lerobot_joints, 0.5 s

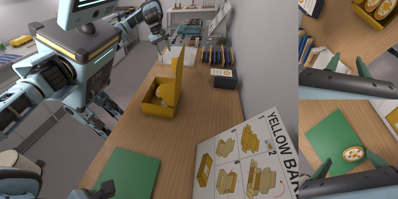R joints 128 79 -97 79 110 -85 -70, 492 -538 90, 13 32 -94, 93 -36 0, 108. L joints 151 56 -101 131 95 -93 8, 425 255 183, 28 13 -95, -85 -42 -31, 50. Torso joints 380. Base. Camera 645 -554 533, -31 68 -67, 94 33 -9
{"right_j1.pos": 127.9, "right_j2.pos": 79.4, "right_j3.pos": -96.7, "right_j4.pos": 79.0, "right_j5.pos": 110.0, "right_j6.pos": -85.2, "right_j7.pos": -69.7, "right_grip.pos": 98, "left_j1.pos": 150.5, "left_j2.pos": 56.2, "left_j3.pos": -100.9, "left_j4.pos": 130.7, "left_j5.pos": 95.2, "left_j6.pos": -92.9, "left_j7.pos": 8.3, "left_grip.pos": 45, "t1.pos": 380.1, "forward.pos": 0.0, "left.pos": 0.0, "turn_left.pos": 0.0}

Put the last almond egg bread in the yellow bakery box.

{"right_j1.pos": 129.0, "right_j2.pos": 73.8, "right_j3.pos": -97.7, "right_j4.pos": 79.5, "right_j5.pos": 98.0, "right_j6.pos": -89.8, "right_j7.pos": -64.4, "right_grip.pos": 98, "left_j1.pos": 150.5, "left_j2.pos": 56.2, "left_j3.pos": -100.8, "left_j4.pos": 130.7, "left_j5.pos": 95.2, "left_j6.pos": -92.9, "left_j7.pos": 8.4, "left_grip.pos": 45, "t1.pos": 380.0, "forward.pos": 0.1, "left.pos": -0.3, "turn_left.pos": 0.0}
